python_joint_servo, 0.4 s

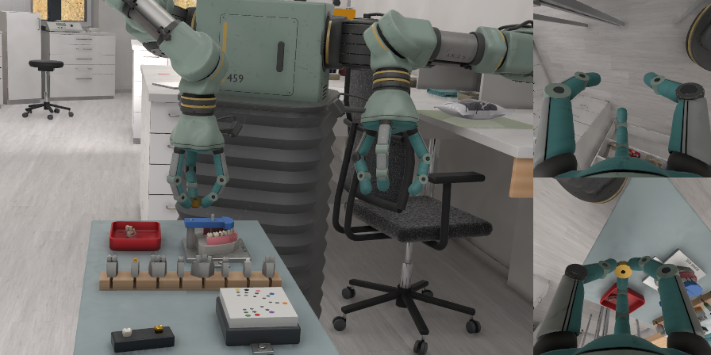R joints 114 9 -127 108 -91 62 -139, 435 -24 55, 0 0 -100, 88 47 0, 19, tips 0 -17 146, 16 9 146, -15 9 146. L joints 92 61 -87 126 -140 107 -98, 469 302 122, 32 7 -94, -57 -78 -25, 70, tips 0 43 147, 37 -21 147, -37 -22 147. Torso joints 398. Base. Camera 1608 321 381, -96 -18 -22, -20 98 6
right.servo_j([1.987, 0.157, -2.218, 1.877, -1.581, 1.086, -2.434])
right.gripper.move(0.019)
right.move_thumb(0.000, -0.017, 0.146)
right.move_index(0.016, 0.009, 0.146)
right.move_middle(-0.015, 0.009, 0.146)
left.servo_j([1.607, 1.069, -1.523, 2.199, -2.442, 1.874, -1.705])
left.gripper.move(0.070)
left.move_thumb(0.000, 0.043, 0.147)
left.move_index(0.037, -0.021, 0.147)
left.move_middle(-0.037, -0.022, 0.147)
torso.move(0.398)
base.move(0.000, 0.000, 0.000)

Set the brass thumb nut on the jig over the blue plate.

right.servo_j([2.016, 0.143, -2.182, 1.787, -1.506, 1.159, -2.555])
right.gripper.move(0.004)
right.move_thumb(0.000, -0.005, 0.140)
right.move_index(0.000, 0.001, 0.138)
right.move_middle(0.002, 0.000, 0.137)
